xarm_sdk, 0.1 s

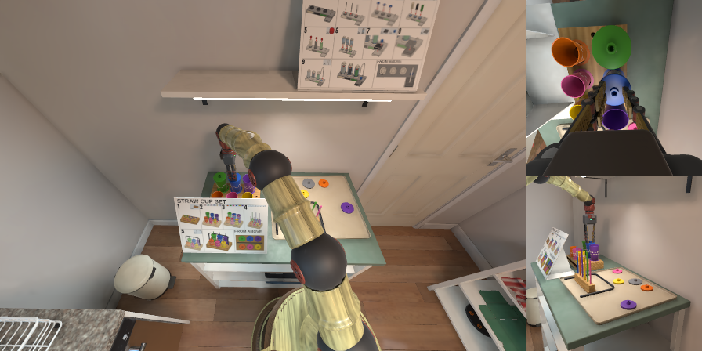R 717 364 183, 0 -1 -100, 100 -4 0, 34. Base. Camera 60 197 915, 67 0 -75, 1 -100 0
arm.set_servo_cartesian([717.4, 364.1, 183.3, 179.9, 0.3, 87.4])
arm.set_gripper_position(218)
base.move(0.0, 0.0, 0.0)

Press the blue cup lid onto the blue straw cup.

arm.set_servo_cartesian([716.0, 353.1, 217.0, 180.1, 0.4, 87.5])
base.move(0.1, 0.2, 0.0)
